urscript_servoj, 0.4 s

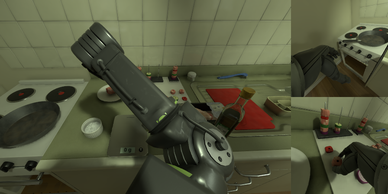R joints 118 6 138 102 12 -5 -100, 466 -563 30, 39 -9 -91, -24 -97 0, 15, tips 13 18 104, 13 57 105, 5 36 59, -8 34 53, -17 33 48. L joints 113 89 -96 125 87 -60 59, 459 295 211, 9 -46 -88, -98 -18 0, 72, tips 13 3 104, 18 -82 105, 4 -82 105, -11 -82 102, -23 -83 89. Torso joints 747. Base. Head -58 40. Camera 99 -72 497, 41 -65 -64, -85 -53 0
servoj([2.0658, 0.0990, 2.4095, 1.7780, 0.2165, -0.0788, -1.7393]) # right
rq_move(206) # right
set_thumb([0.013, 0.018, 0.104]) # right
set_index([0.013, 0.057, 0.105]) # right
set_middle([0.005, 0.036, 0.059]) # right
set_ring([-0.008, 0.034, 0.053]) # right
set_little([-0.017, 0.033, 0.048]) # right
servoj([1.9766, 1.5575, -1.6788, 2.1852, 1.5254, -1.0457, 1.0315]) # left
rq_move(26) # left
set_thumb([0.013, 0.003, 0.104]) # left
set_index([0.018, -0.082, 0.105]) # left
set_middle([0.004, -0.082, 0.105]) # left
set_ring([-0.011, -0.082, 0.102]) # left
set_little([-0.023, -0.083, 0.089]) # left
set_torso([0.747])
set_base([0.000, 0.000, 0.0000])
set_head([-1.0107, 0.6964])

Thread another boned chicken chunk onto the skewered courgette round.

servoj([2.2302, 0.1837, 2.3310, 1.6607, 0.1062, 0.0981, -1.8094]) # right
rq_move(254) # right
set_thumb([0.014, 0.031, 0.101]) # right
set_index([0.015, 0.045, 0.102]) # right
set_middle([0.005, 0.036, 0.054]) # right
set_ring([-0.008, 0.034, 0.049]) # right
set_little([-0.017, 0.033, 0.046]) # right
servoj([1.9767, 1.5561, -1.6788, 2.1853, 1.5245, -1.0461, 1.0331]) # left
set_middle([0.004, -0.083, 0.105]) # left
set_base([0.000, 0.000, 0.0002])
set_head([-1.0092, 0.6971])
